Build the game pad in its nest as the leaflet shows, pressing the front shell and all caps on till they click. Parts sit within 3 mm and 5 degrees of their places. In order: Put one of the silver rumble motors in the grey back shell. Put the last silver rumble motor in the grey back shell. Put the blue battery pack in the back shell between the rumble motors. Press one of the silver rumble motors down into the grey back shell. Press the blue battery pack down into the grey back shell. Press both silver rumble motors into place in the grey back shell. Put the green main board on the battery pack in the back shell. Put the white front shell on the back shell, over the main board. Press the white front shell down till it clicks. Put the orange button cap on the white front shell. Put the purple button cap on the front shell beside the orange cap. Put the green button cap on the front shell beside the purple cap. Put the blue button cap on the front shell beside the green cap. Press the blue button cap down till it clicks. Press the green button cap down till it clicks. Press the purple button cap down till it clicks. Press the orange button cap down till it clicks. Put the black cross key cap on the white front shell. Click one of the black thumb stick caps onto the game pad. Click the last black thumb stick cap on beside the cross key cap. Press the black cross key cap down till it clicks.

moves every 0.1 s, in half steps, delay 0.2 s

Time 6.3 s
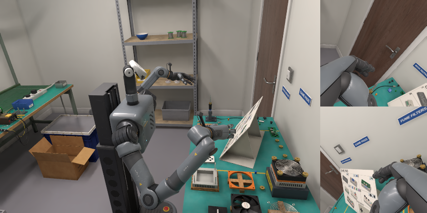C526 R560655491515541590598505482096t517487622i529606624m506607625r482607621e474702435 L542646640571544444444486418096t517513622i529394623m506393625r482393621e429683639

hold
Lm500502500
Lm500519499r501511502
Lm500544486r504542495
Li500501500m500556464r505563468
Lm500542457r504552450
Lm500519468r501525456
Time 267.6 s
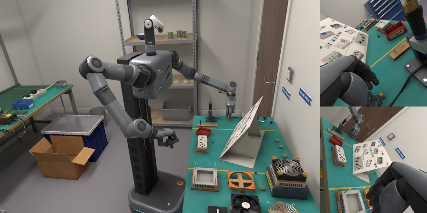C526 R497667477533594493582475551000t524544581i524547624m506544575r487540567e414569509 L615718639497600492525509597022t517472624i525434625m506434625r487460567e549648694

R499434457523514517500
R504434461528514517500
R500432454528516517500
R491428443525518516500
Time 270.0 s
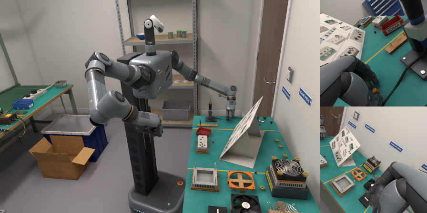C526 R481623435506598518599492513000t524544581i524547624m506544575r487540567e425566500 L615725638498600492524509597021t517471624i525434625m506434625r487460567e550650690

hold
hold
L499502503t499500500i500502500m500503500
L498496505t499497500i500505500m500505500
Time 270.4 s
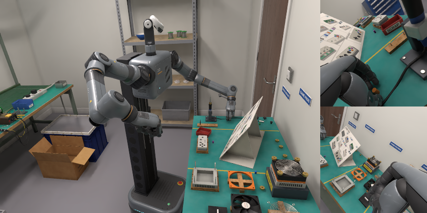C526 R481623435506598518599492513000t524544581i523547624m506544575r487540567e425566500 L615725638498600492524508597021t518471623i525434625m506434625r487460567e550650690

Lm500505500
L501496502t500497501i500505500m500505500
Lt500497501i500505500m500505500
Lt500496500i500505500m500505500
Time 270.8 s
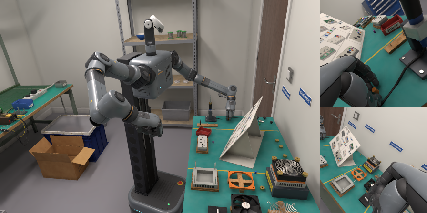C526 R482623435506598518599492513000t524544581i524547624m506544575r487540567e425566500 L615724638498600492524508597013t517468623i525439625m506439625r487460567e550650691

Lt500494500i500505500m500505500
Lt500494500i500505500m500505500
Lt500499500i499505500m500505500
Lt501497499i500502499m500502499
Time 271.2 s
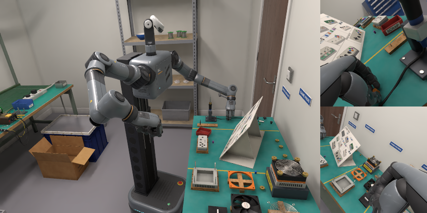C526 R481623435506598518599492513000t524544581i524547624m506544575r487540567e425566500 L615724638498600492524509597003t517464624i524444625m506444625r487460567e550650691

Lt501492497i500503498m500503498r500500498
Lt502487496i500504498m500503497r500500497
Lt501488496
L500498500i500506498m500505497r500500497
